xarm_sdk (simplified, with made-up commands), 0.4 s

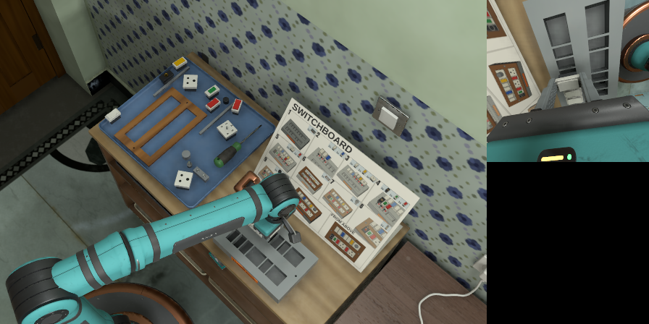R 527 -245 93, 0 0 -100, -99 16 0, 44. Camera 33 -493 1500, 39 27 -88, 58 -82 0
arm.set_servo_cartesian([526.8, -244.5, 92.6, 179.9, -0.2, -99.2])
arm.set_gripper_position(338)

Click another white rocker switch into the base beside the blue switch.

arm.set_servo_cartesian([527.4, -244.1, 70.0, 179.9, -0.2, -99.2])
arm.set_gripper_position(262)
